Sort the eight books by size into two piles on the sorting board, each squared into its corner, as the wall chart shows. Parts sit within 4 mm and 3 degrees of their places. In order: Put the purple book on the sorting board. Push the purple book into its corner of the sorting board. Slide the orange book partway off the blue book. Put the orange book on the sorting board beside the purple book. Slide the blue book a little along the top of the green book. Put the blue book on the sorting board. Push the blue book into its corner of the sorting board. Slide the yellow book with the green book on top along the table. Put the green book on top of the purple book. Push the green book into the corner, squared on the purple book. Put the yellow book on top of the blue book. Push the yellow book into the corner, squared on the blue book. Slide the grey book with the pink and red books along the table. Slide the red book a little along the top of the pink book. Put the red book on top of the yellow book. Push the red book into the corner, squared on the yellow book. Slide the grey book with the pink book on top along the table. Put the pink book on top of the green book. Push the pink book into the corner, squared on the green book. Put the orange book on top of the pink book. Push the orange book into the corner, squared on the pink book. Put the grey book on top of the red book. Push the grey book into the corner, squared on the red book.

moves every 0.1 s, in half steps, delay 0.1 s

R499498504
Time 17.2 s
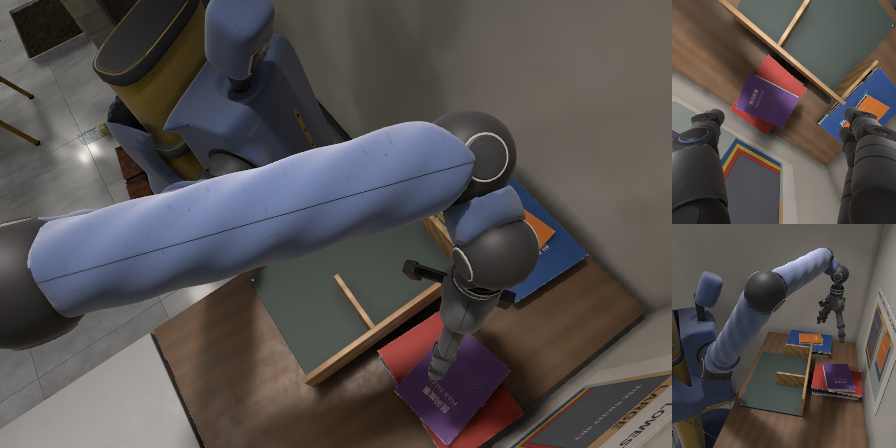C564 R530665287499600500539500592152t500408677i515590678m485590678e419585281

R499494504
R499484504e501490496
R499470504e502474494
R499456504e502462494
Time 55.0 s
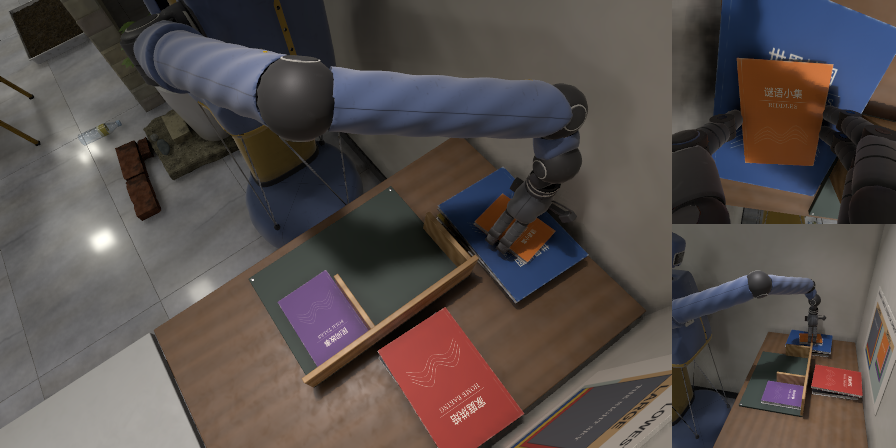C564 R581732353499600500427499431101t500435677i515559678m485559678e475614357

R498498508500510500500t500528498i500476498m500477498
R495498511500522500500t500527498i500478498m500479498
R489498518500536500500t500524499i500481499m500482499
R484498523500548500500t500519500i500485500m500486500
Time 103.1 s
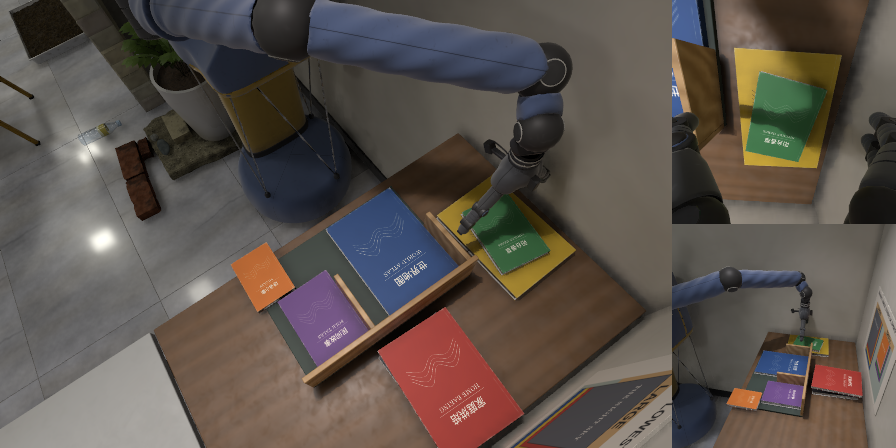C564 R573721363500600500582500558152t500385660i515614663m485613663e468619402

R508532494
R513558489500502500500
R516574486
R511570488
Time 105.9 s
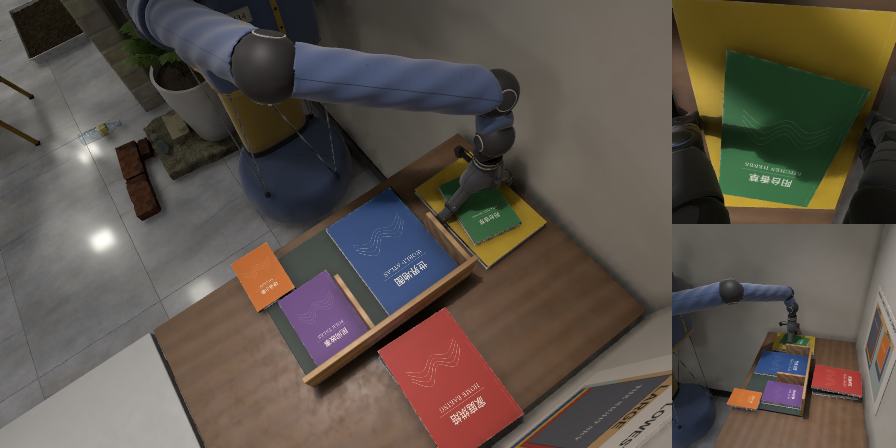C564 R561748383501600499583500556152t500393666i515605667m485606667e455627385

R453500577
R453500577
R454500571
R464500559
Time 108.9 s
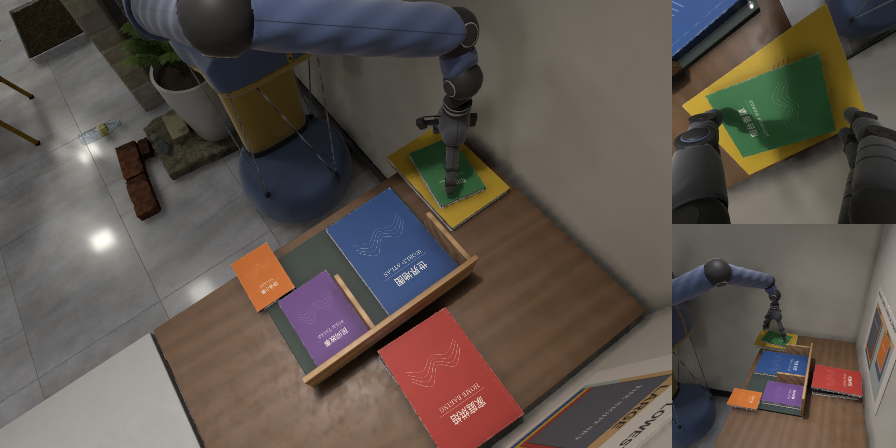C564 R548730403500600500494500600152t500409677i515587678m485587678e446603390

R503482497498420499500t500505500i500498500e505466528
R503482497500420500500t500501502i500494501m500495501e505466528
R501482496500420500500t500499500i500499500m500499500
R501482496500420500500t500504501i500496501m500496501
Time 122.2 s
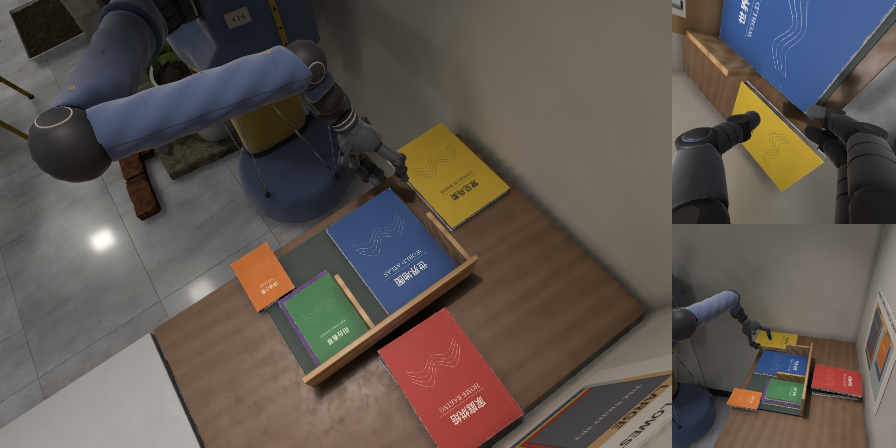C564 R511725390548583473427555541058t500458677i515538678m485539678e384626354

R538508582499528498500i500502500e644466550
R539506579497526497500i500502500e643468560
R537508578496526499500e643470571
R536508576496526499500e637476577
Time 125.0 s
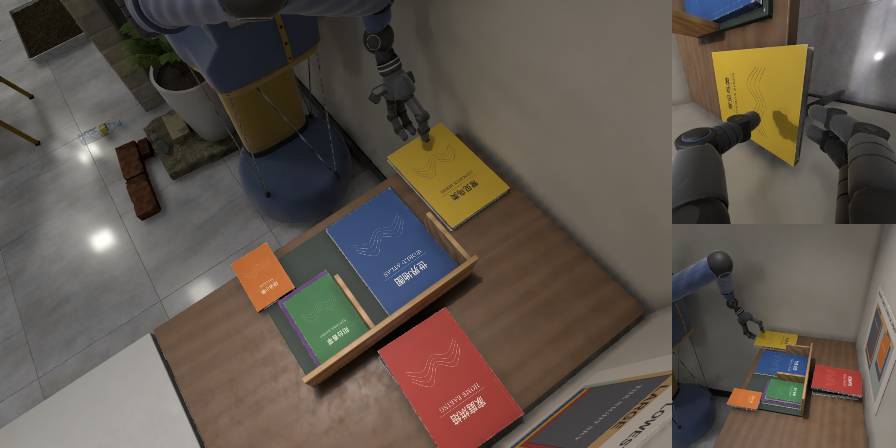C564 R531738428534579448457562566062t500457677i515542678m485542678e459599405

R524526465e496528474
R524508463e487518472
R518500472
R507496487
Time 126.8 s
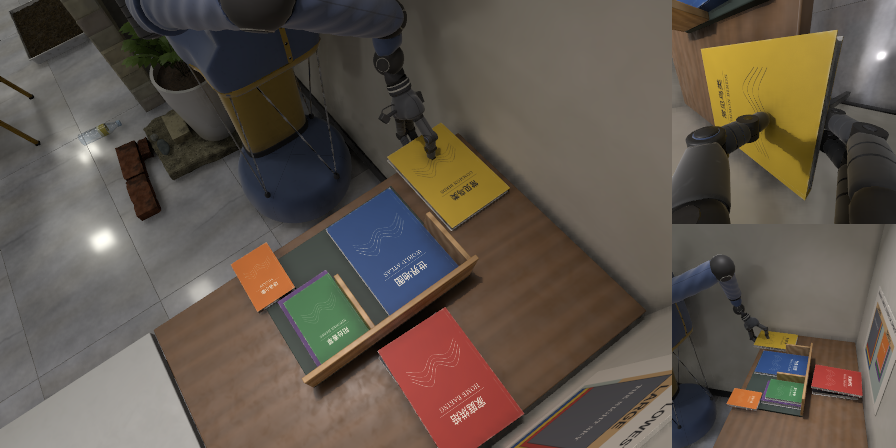C564 R537746419534579449457562566045t500471676i515537677m485538678e459603402

Rt500521493i500483496m500482496
Ri500485497m500484497
hold
hold
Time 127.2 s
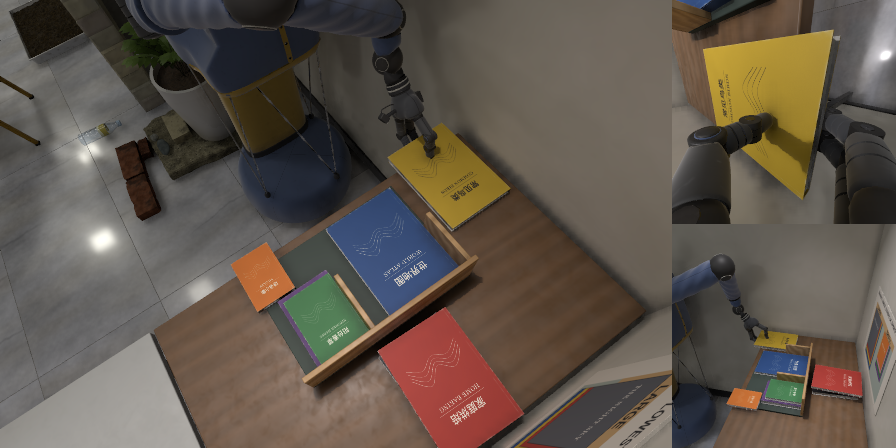C564 R537745420535577447457563564036t500474675i515532676m485533676e460603403

R497492505500500500500
R496484509496500499500
R493480513495500497500
R492476516491500494500
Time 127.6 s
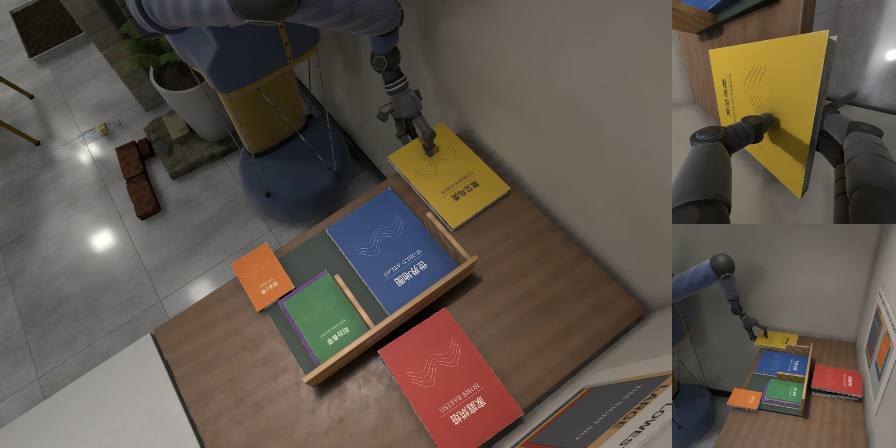C564 R536743420537574444459567562029t500478674i515529676m485530676e462601407

R493470513489500493500t500518494i500485497m500484496
R495466511487502493500i500484496m500484496
R497456505486502492500i500483496m500483496e515472545
R499442502486500492500t500514495i500483496m500483495e507446566
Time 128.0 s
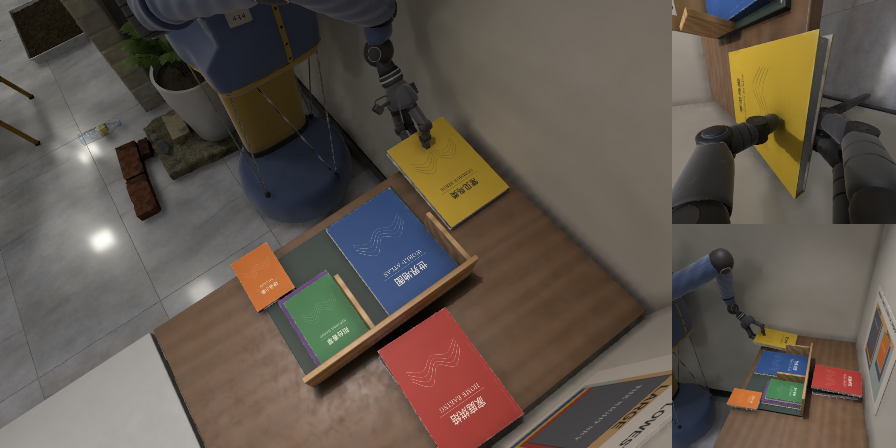C564 R535737422542566437464575555020t500484673i515526676m485527676e467597417

R503432497489500493500t500515495e492428568
R506426491491500496500m500485495e479436542
R511420480495500497500t500517493i500485495m500485495e460450504
R521412468497500497500t500517492m500485495e444452479
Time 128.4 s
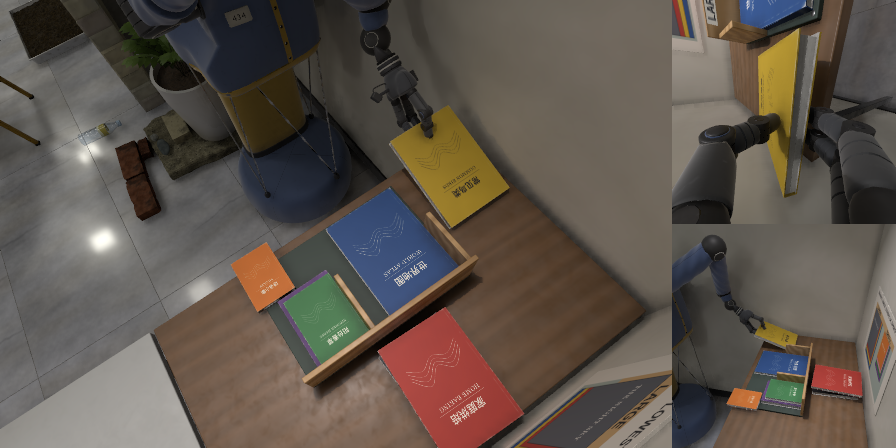C564 R536725421545559433467581549016t500485674i515523676m485523676e465585427

R527408460t500517492i500485495e436456469
R533408453i500485496m500485496e435462464
R534408449t500518492e437468463
R537408448i500486496m500486496e441472466
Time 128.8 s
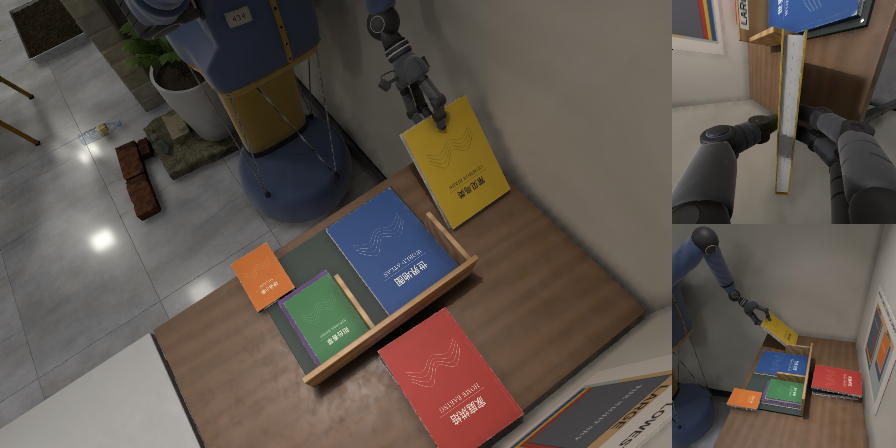C564 R542707412545558432468581548014t500485675i515522676m485522676e452575422

R525404459e444468479
R510392476e440460492
R492386483t500522489i500488497m500488497e431454496
R477386477495500497500e422456492
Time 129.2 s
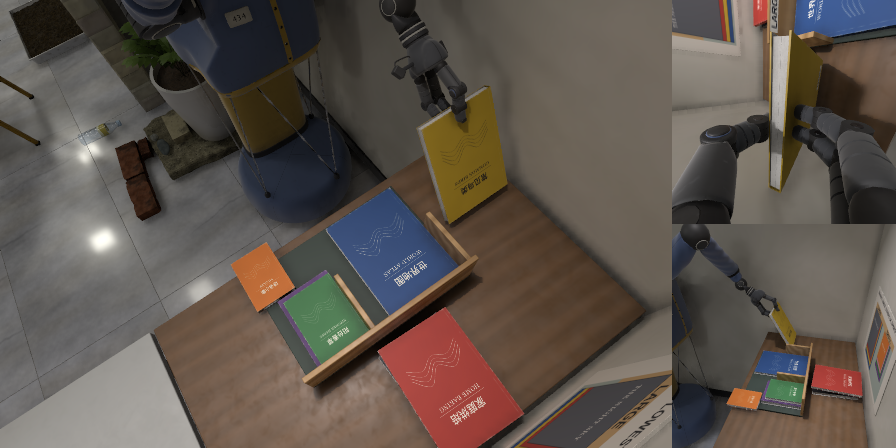C564 R547687402544559433467581549016t500482677i515521676m485521676e438567417

R472408474e431466488
R478438480e453478492
R490466489e478490496
R499484498e494498498
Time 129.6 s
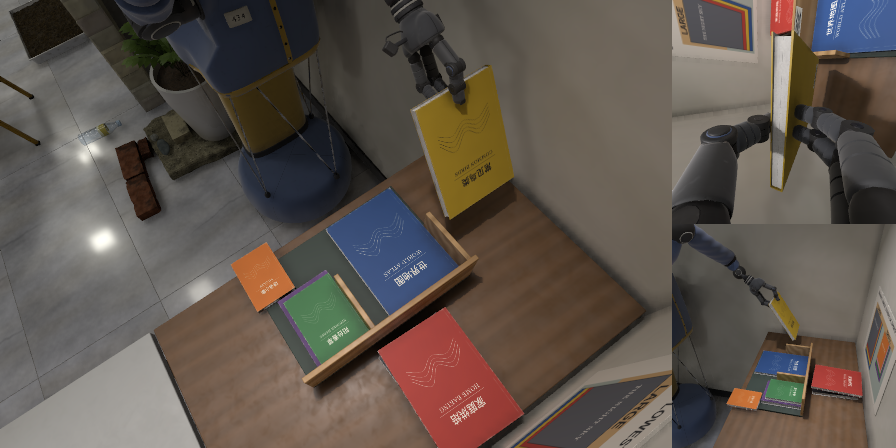C564 R542667397545558432468581548016t500483676i515522676m485522676e422559415

R501490502
hold
R499494504497500497500
hold
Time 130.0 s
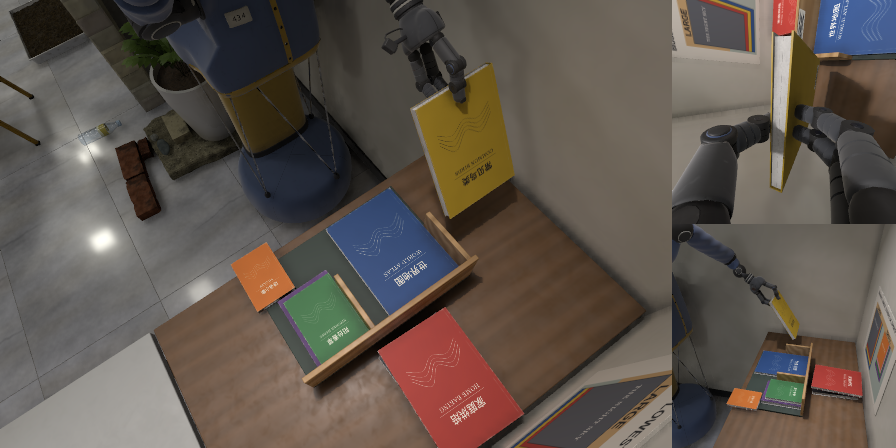C564 R542666396545558432468581548016t500483676i515522676m485522676e422558415

hold
B500496500
B500484500
R495494503497500497500 B500469501
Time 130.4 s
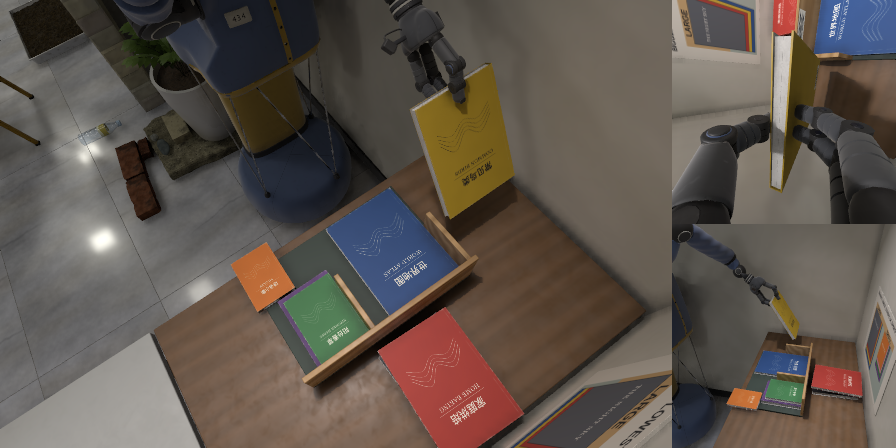C564 R541667396545558432468582548016t500483676i515522676m485522676e419558413

B501458502
B501454501
B500457501
B500466501
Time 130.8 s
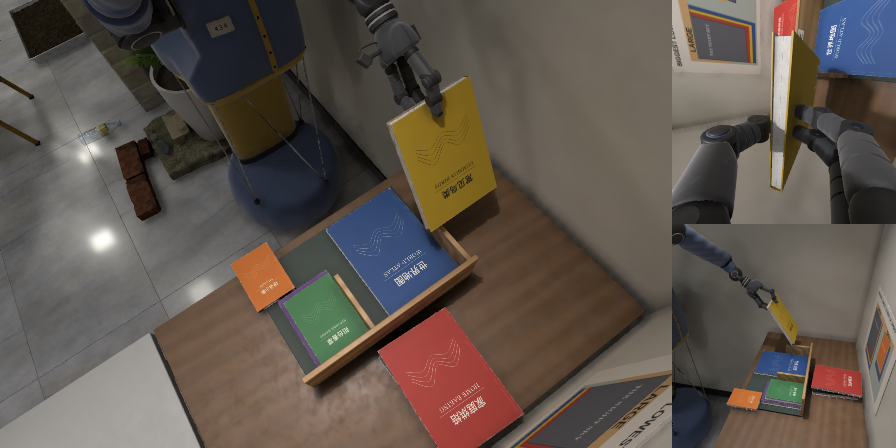C564 R528666387545557432468582548016t500483676i515522676m485522676e408558405

B500480500
hold
hold
Rt500522488m500487496
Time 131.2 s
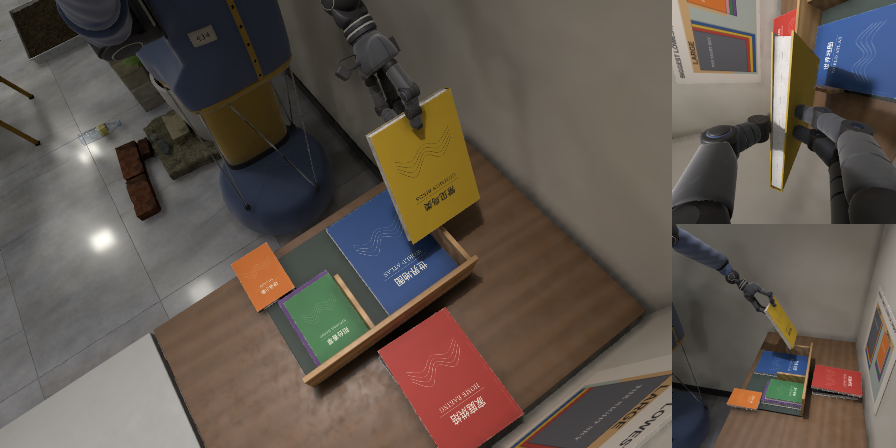C564 R521666383546558432468582548016t500483676i515522676m485522676e401558401

hold
hold
hold
hold
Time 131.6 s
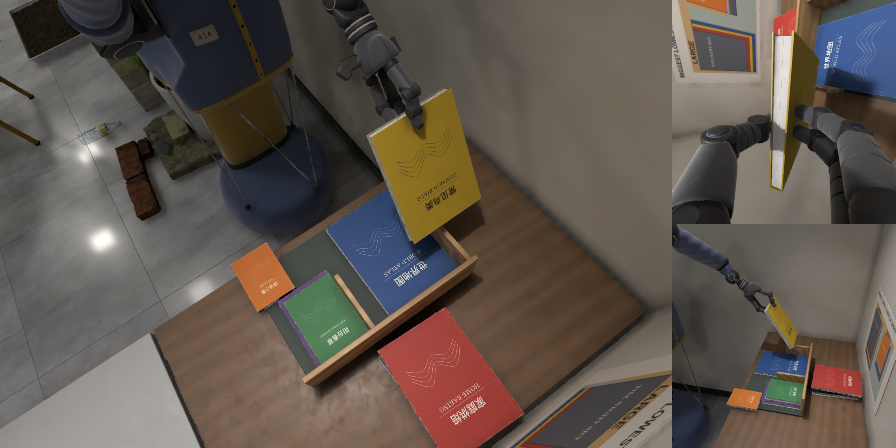C564 R520666382546557432468582548016t500483676i515522676m485522676e400558401

hold
R488496491
R472496474
R450496447
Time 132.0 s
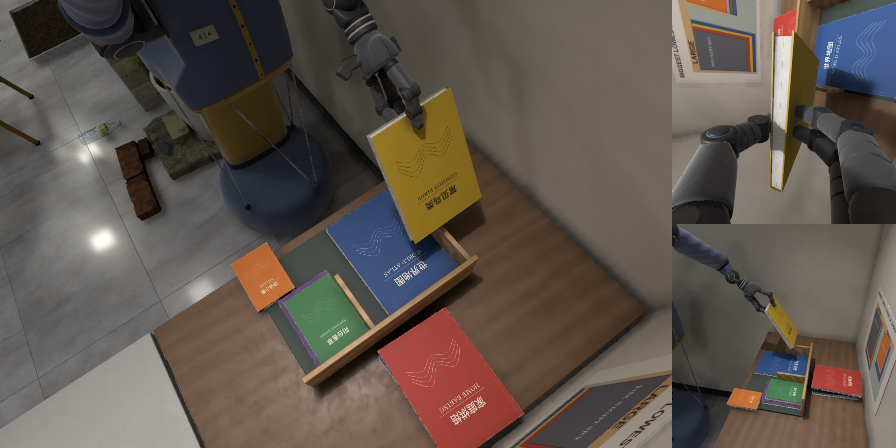C564 R519667380545557432468582548016t500483676i515522676m485522676e397559398

R432498428e426508443
R426498419e414510440
R428496421496502499500e415514445
R446496445e438514461
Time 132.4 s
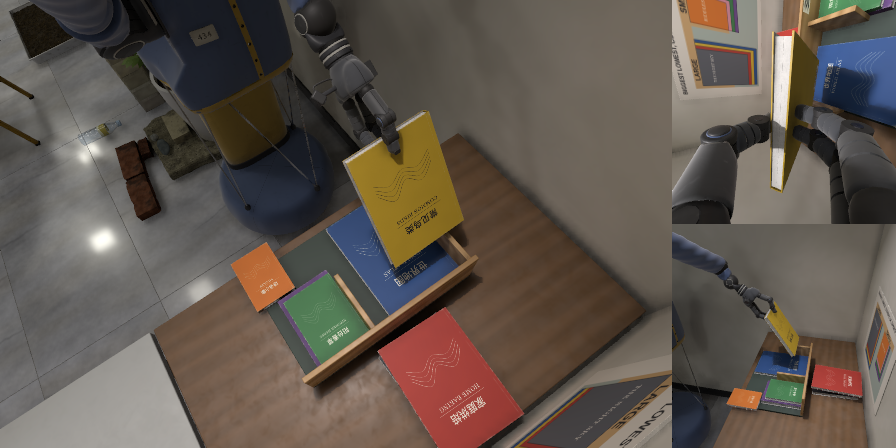C564 R504667364546557432468582548016t500483676i515522676m485522676e379561386

R471496470e463510476
R488494491e485504488
R496494499e494502492
Re497502495
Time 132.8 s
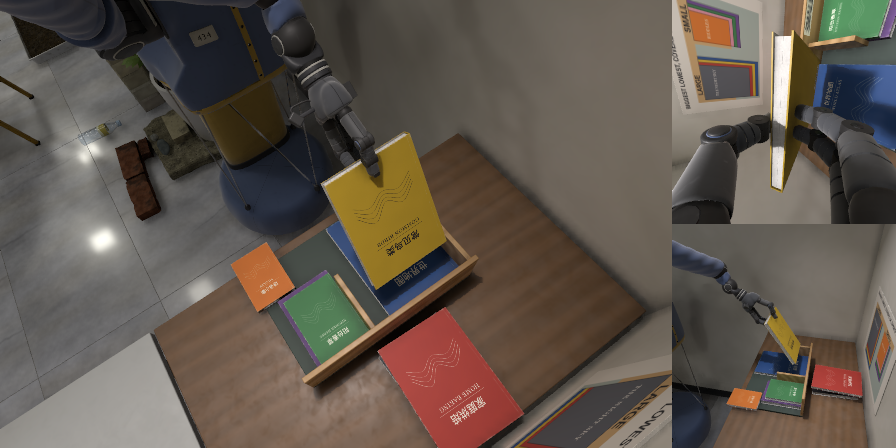C564 R498668357545557432468582548016t500483676i515522676m485522676e374561383

hold
hold
hold
R498510506
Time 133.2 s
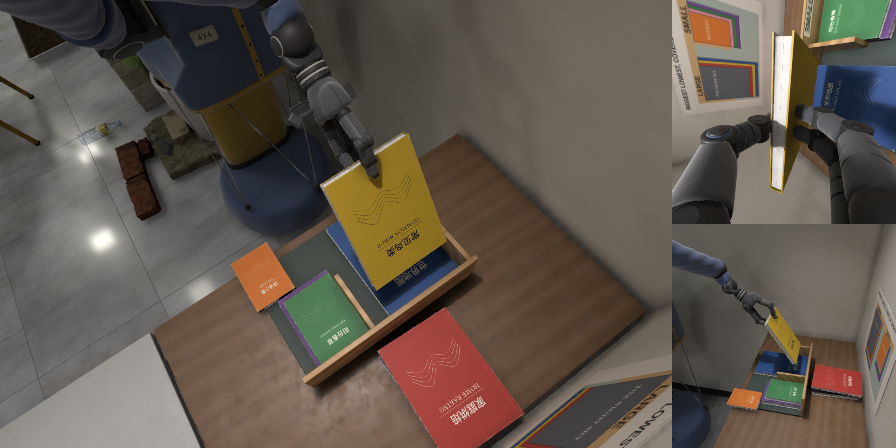C564 R498668357545557432468582548016t500483676i515522676m485522676e374562383

R496532507
R496560507e532526481
R494578509e541532480
R493578511e544534481
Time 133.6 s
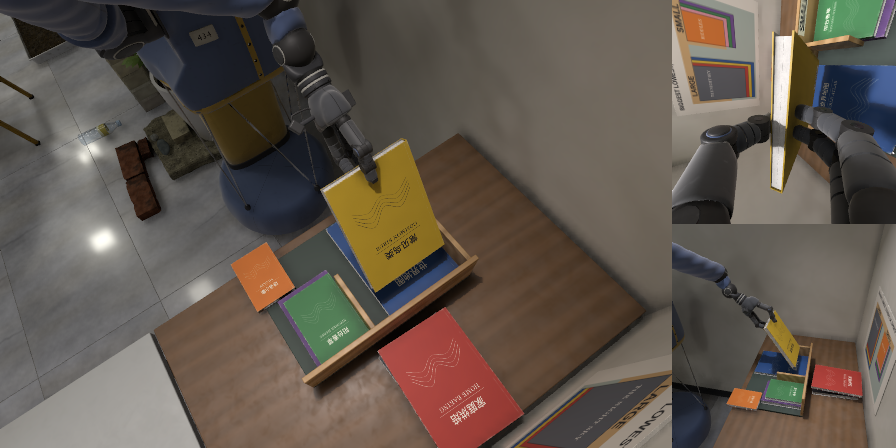C564 R497678358545557431468582548016t500483676i515522676m485522676e380566380

R492566516e541528486
R482554530e537518493
R473548547e539510502
R467554555500500500500e545512510
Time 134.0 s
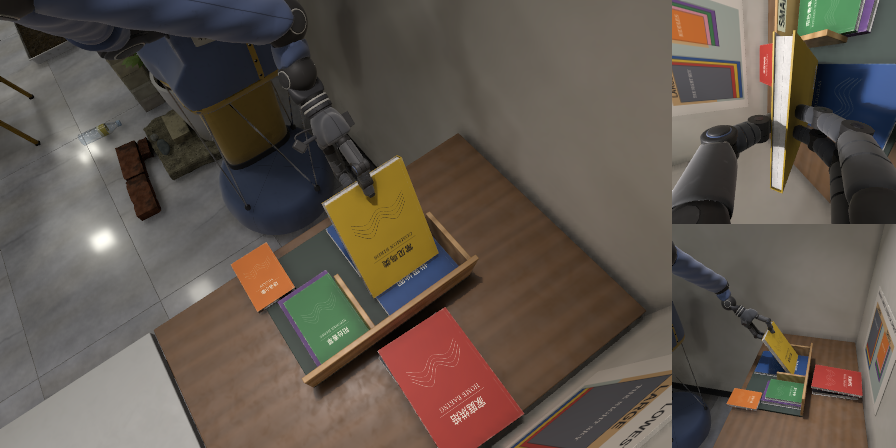C564 R494693362545557431468582547016t500484676i515522677m485523677e389570379

R464564557502502501500e552516507
R467574555503502503500e561524506
R467578553505500505500i500483494m500483494e561528506
R470580550505500505500t500515493i500481493m500481493e562534502
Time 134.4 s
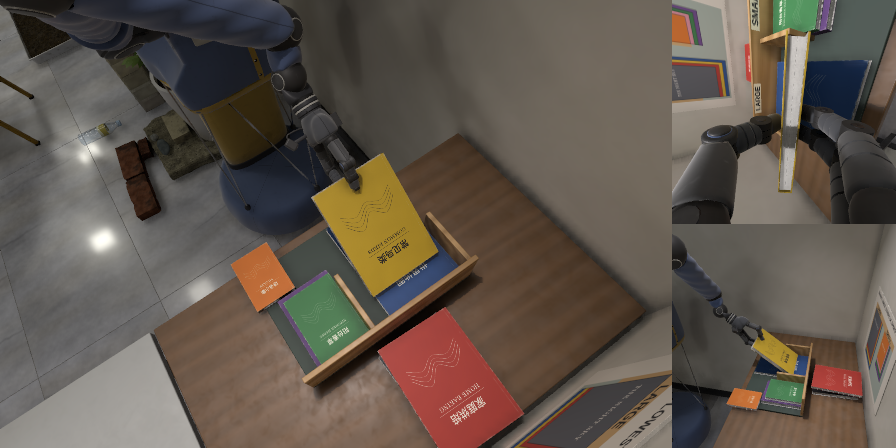C564 R487708374544559433468581549014t500489672i515525678m485526678e402575382

R473580547507502504500e559540497
R477578539507502506500t500511496i500479492m500479492e553544489
R481570532507500506500e541544484
R486564523507500506500e528542479
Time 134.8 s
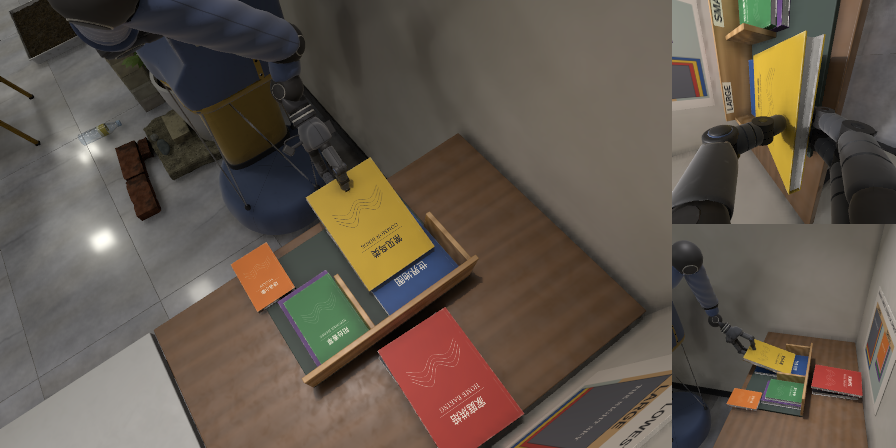C564 R482725382543563435466578552012t500493669i515528680m485528680e416584383

R489556518507500506500t500507499i500476490m500476490e517540475
R495544513507500506500e503530472
R495534511511500507500t500503501i500481493m500481493e489524472
R497522510t500501501i500493498m500493498e472514466
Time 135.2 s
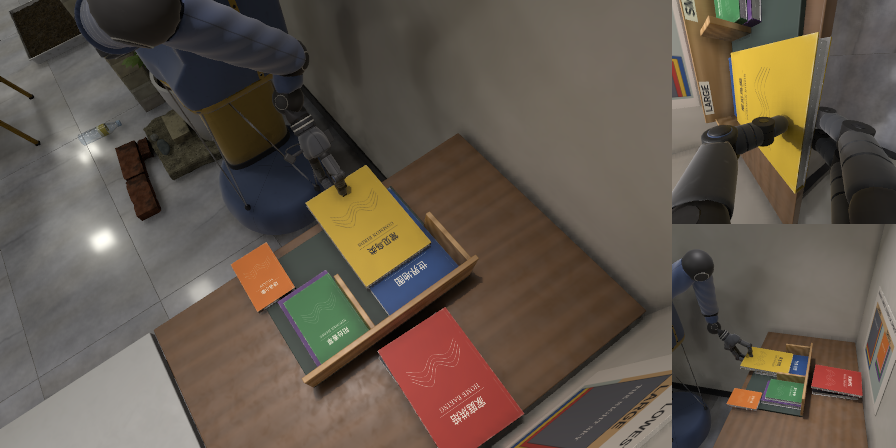C564 R480735384543563436465577553014t500494668i515530681m485530681e423590384

Rt500500501i500501500m500500499e461508461
Rt500501500i500502500m500502500
Rt500500499i500504500m500504500
Rt500499499i500504499m500504499
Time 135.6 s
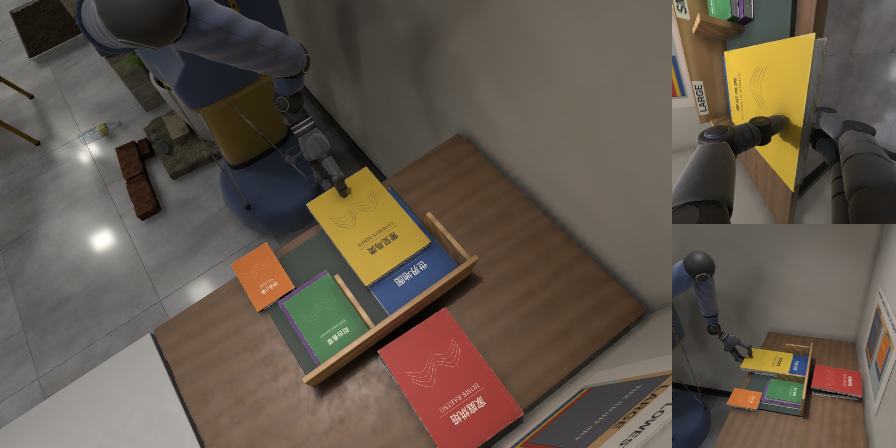C564 R479737385542566437464575555020t500489670i515532681m485532681e422591382

Rt500482504i500509498m500509498
R502502499503502503500t500470507i500509498m500510498
Rt500464507i500506498m500506498
Rt500479504i500502499m500501499
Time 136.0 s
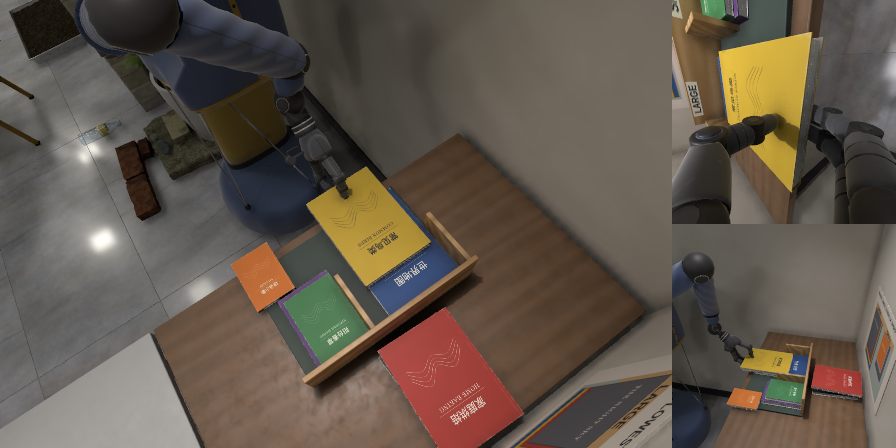C564 R480739385540568438463574557049t500468674i515540679m485540679e421591381

R499496504t500496501i500499499
Ri500499500
Rt500505500
hold
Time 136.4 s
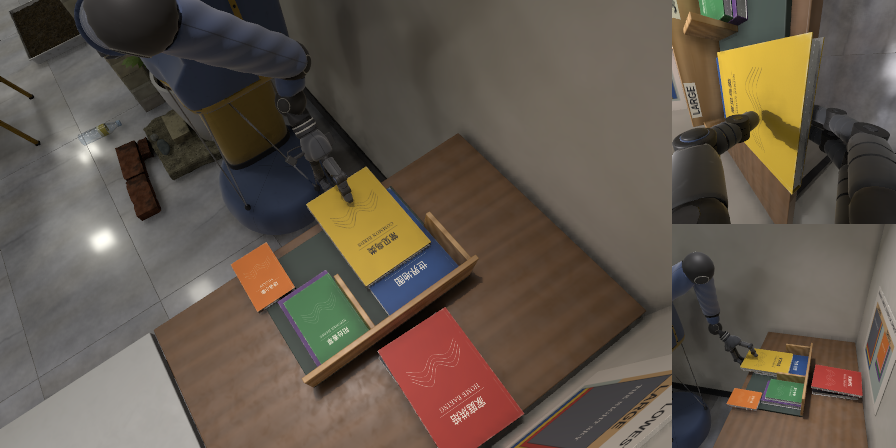C564 R479739385540568439463573557060t500458677i515540678m485540678e420591381

hold
hold
R492498514
R483496526503500503500
R477474531511498507500
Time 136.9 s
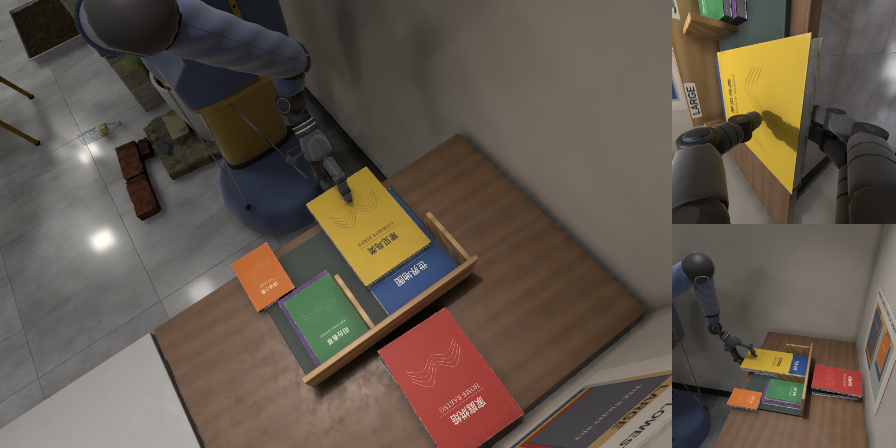C564 R478739387540568439462573557058t500459677i515540678m485540678e421591382

R474450528516498510500e411454470
R474442512515490512500e383442467
R476444496513482512500e358456450
R476446488512478509500t500502500i500498500m500498500e343478436
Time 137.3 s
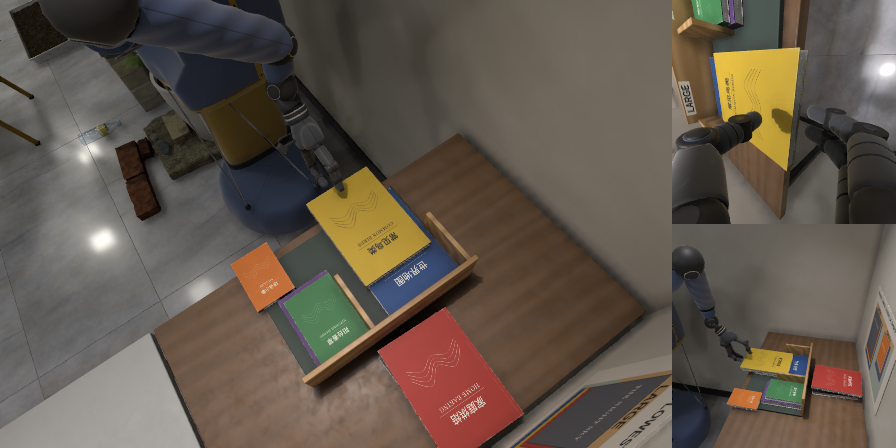C564 R473731391537576446456565562058t500459677i515540678m485540678e406582378

R474462483511474507500t500505500i500495500m500495500e346492439
R470484482509468506500i500495500e351512436
R468496481506464508500t500505500i500495500m500495500e350536427
R466500481506462508500t500504499i500497499e346554426
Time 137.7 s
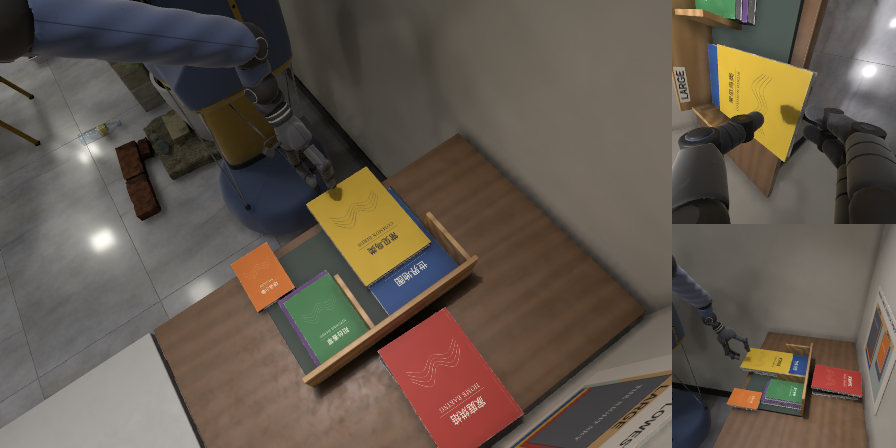C564 R468724388541582460441558556051t500463677i515536678m485537678e376579367

R464500478506460508500t500502500i500498500e343560436
R461500477506458508500e346562449
R461502477506458510500m500499500
R464502478504460509500
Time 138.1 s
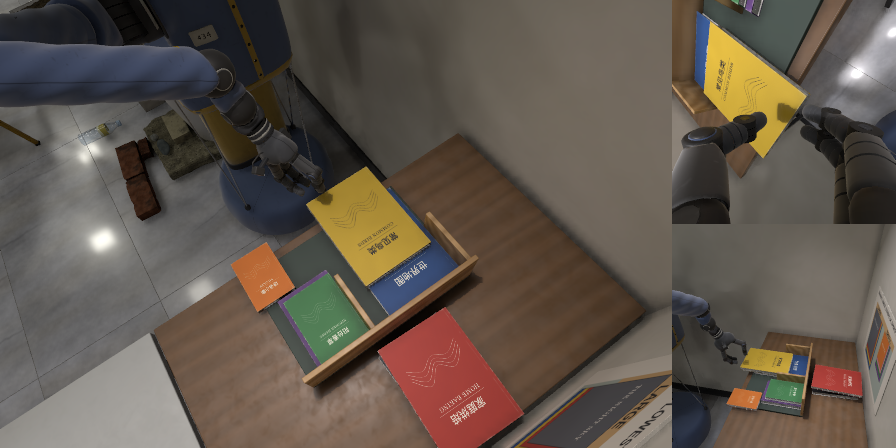C564 R458725383545586478421550536045t500466676i515533678m485534678e339592353

R472504482504468507500e401562474
R480502489503478505500e430550482
R489500495501488502500
R498496501499494502500
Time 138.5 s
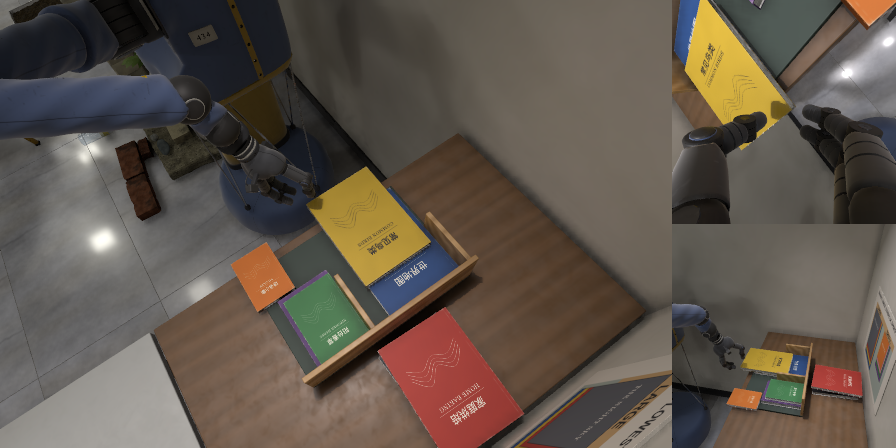C564 R452726379545589490413546519045t500466677i515533678m485533678e325600350

hold
R501498502
hold
hold
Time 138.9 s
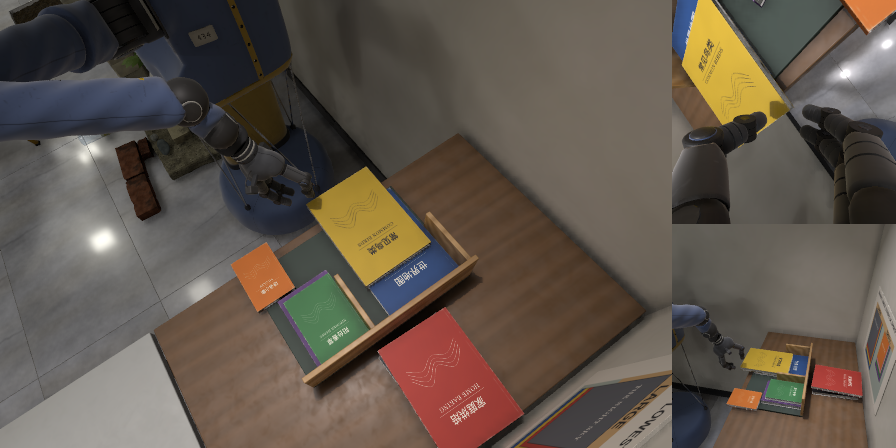C564 R452726379544589491413545518045t500466677i515533678m485533678e325600350

R513510499
R526522496
R537526493
R542520490
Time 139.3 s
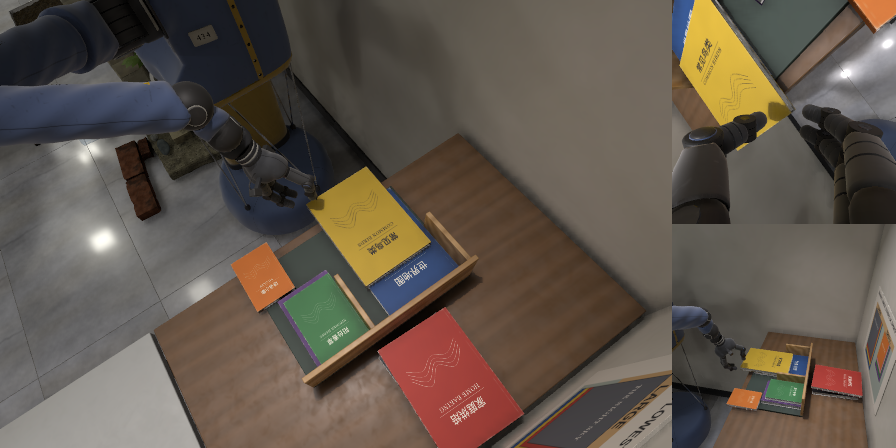C564 R456729378544589491412545518045t500466677i515533678m485533678e331603348

R545510485e536510491
R545500479e531506494
R543498470e522508493
R545498464e520512493
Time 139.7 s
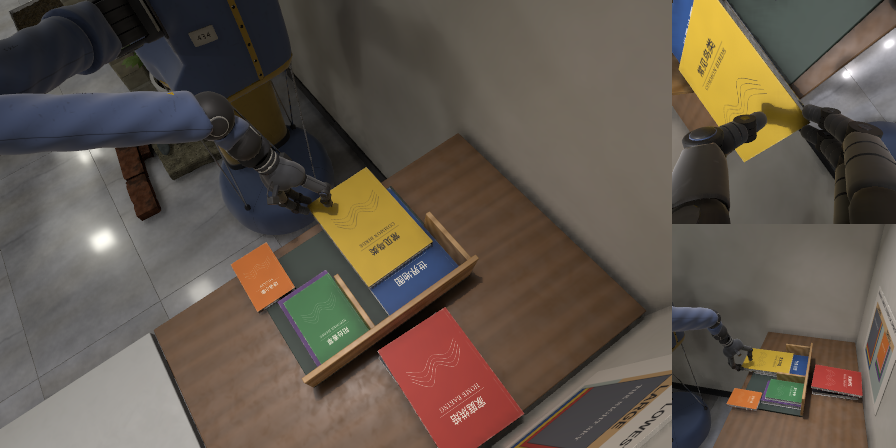C564 R464732375544589491412545518046t500466677i515533678m485535678e338603347

R545498462m500497500e520512493
R547496463e522512493
R545498462e522512493
R543498464m500495499e520514493
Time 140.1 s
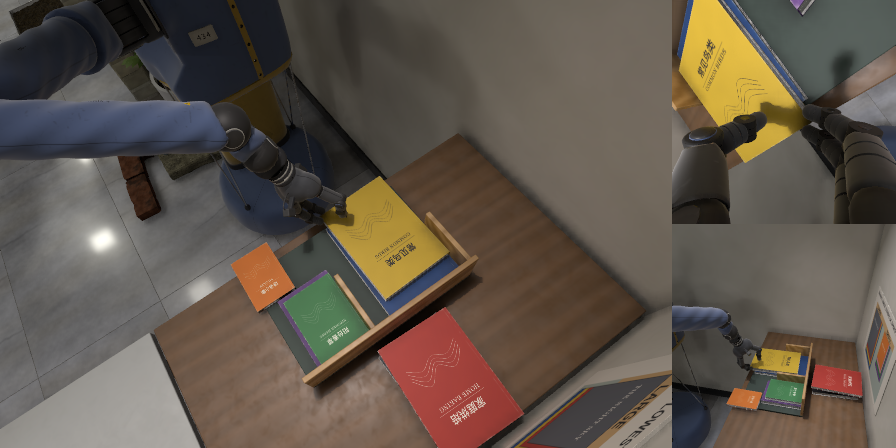C564 R475732365544590491412545518046t500466677i515534678m485536679e345605346

R530496471e514510495
R520496480m500495499e505506497
R514498485e501508496
R511498488i500498499m500494499e499510496
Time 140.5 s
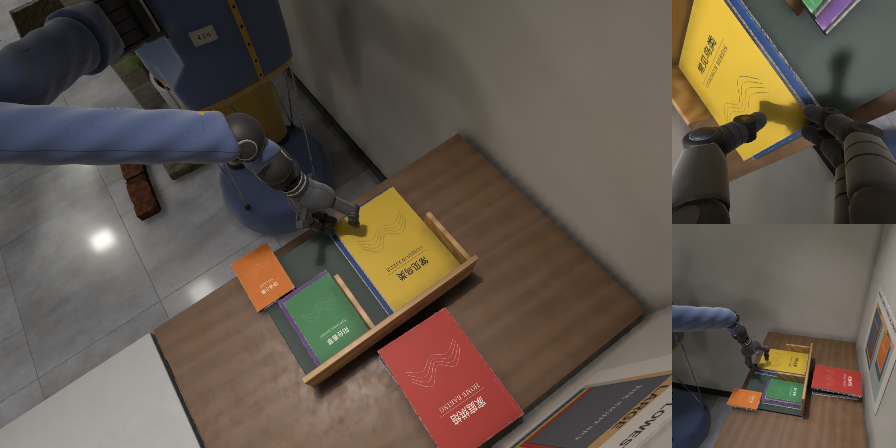C564 R480732359544590491412545518047t500466677i515534678m485535678e348606346

R508498494e497508495
Rm500492499e497508495
Ri500496500m500491499
Rm500490499
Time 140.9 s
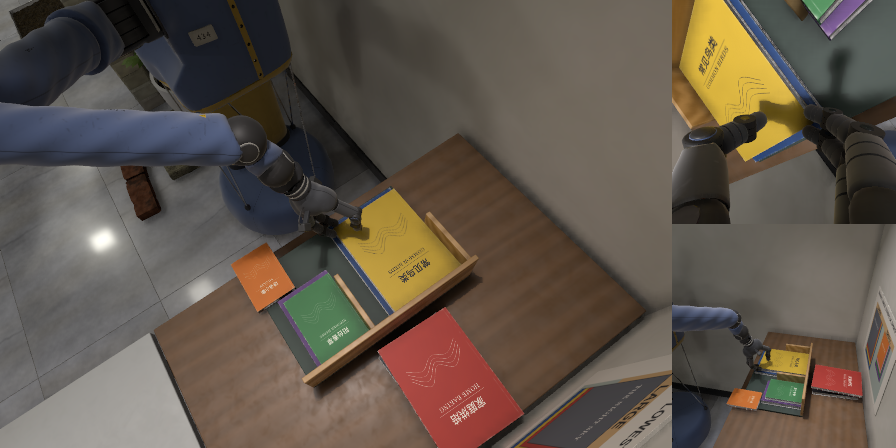C564 R481732358543590491412544518048t500466677i515535678m485537678e348606346

hold
R499498502i500495499m500489498
R493494504m500488498
R480480505499500498500i500495499
R471464507i500498500m500492499
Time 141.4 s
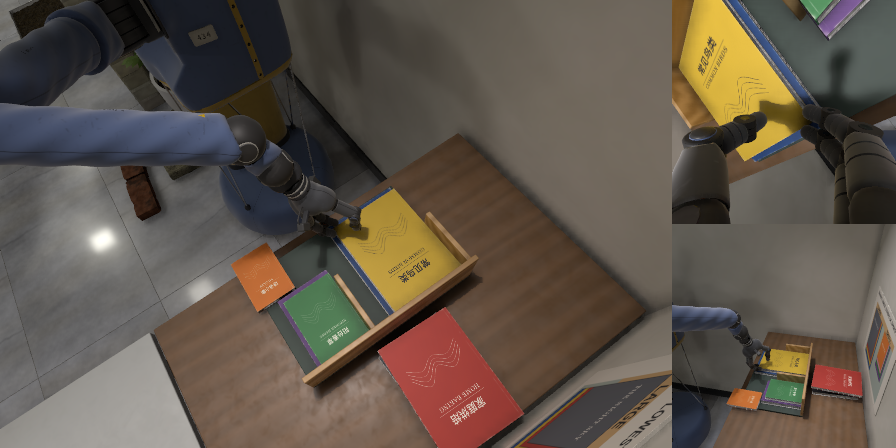C564 R480731358544590491412545518043t500466677i515532678m485530677e345605346

R475458508i500501501m500498500e464480509
R488462507i500503501m500502501
R498476506m500507501
R501490504m500507501
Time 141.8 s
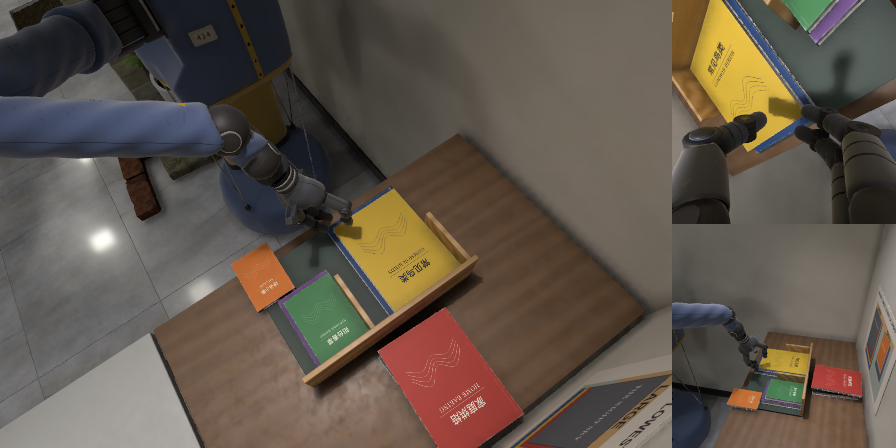C564 R476723359545589491413546518041t500466677i515532678m485526677e341601348

hold
R499496504
hold
Rm500501500
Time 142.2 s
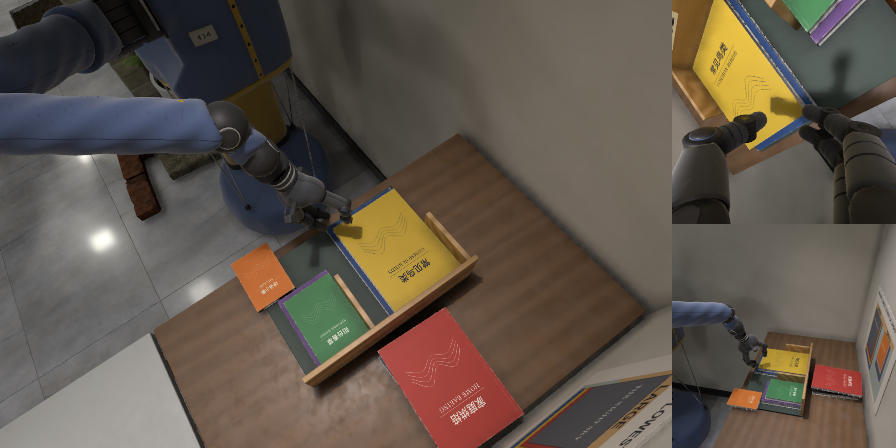C564 R476723359544589491413545518044t500466677i515533678m485532678e340601348

R501498502
B505502500
B514507500
B524512500
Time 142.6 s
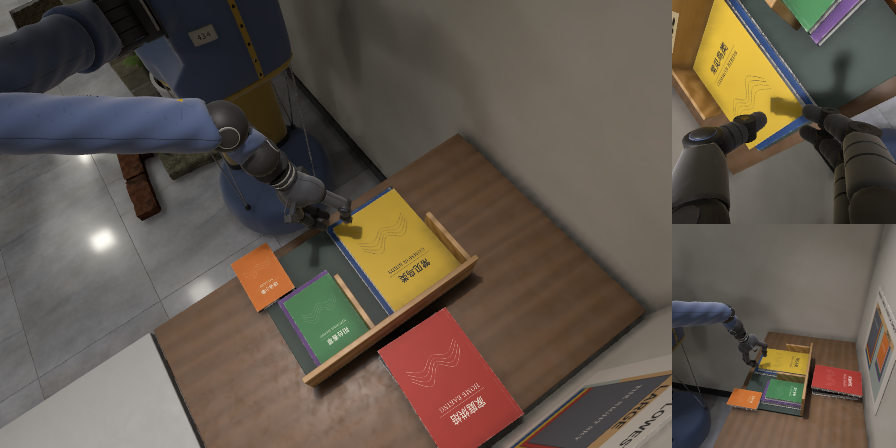C564 R477722358545589491413546518045t500466677i515533678m485533678e343601347

B533516500
B540520499
B545522499
B548524500
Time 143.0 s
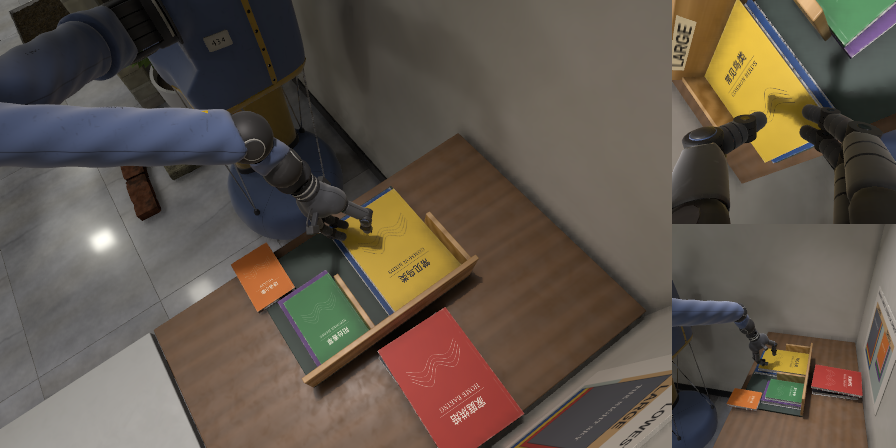C564 R492723349544589491413545518045t500466677i515533678m485533678e359601337

B549525500
B548524500
B545522500
B538519500
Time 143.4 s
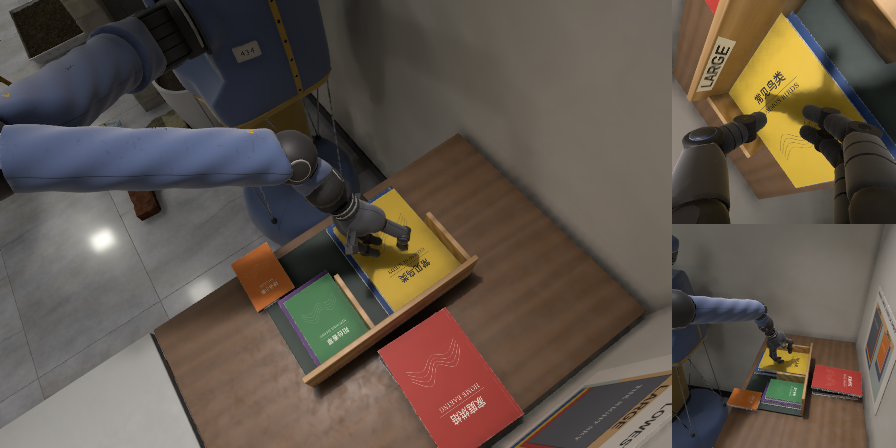C564 R512723338544589491413545518045t500466677i515533678m485533678e378601326

B530515500
B521510500
B512505500
hold
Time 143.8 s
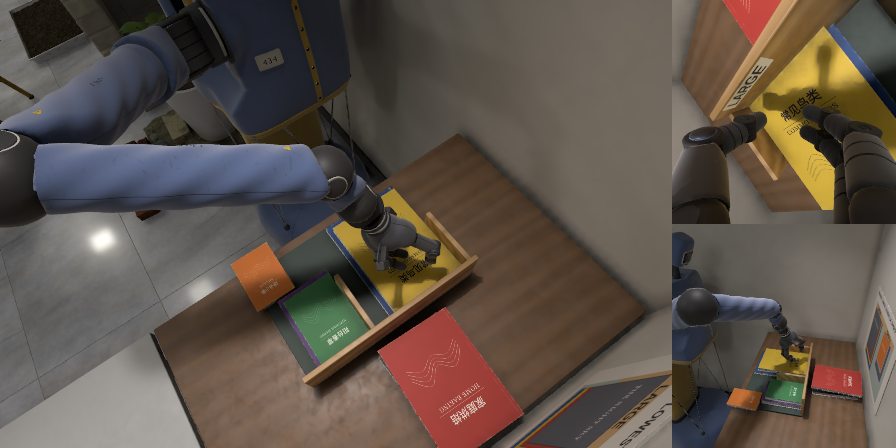C564 R522723331544589491413545518045t500466677i515533678m485533678e387601321

hold
hold
hold
hold
